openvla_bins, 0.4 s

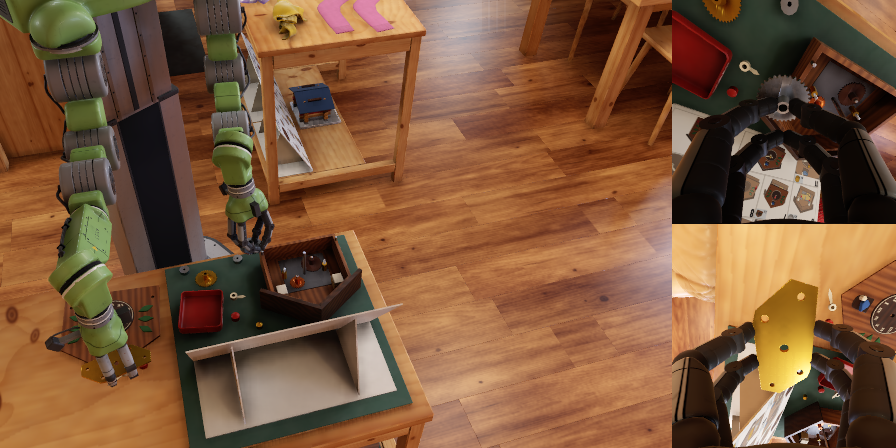R -414 261 1201, -3 70 72, -54 -61 57, 51, tips 19 -33 146, 18 34 146, -18 34 146, -18 -34 146. L -190 46 1499, 11 79 60, 74 -47 48, 8, tips 18 11 147, 18 -13 146, -18 -6 145, -18 5 145. Base. Camera 1277, 3 -69 -72

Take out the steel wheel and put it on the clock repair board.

128 128 128 128 128 128 73 128 128 128 128 128 128 128 128 128 128 128 128 94 166 162 128 120 118 0 128 128 128 128 128 128 128 128 128 128 128 128 128 128 128
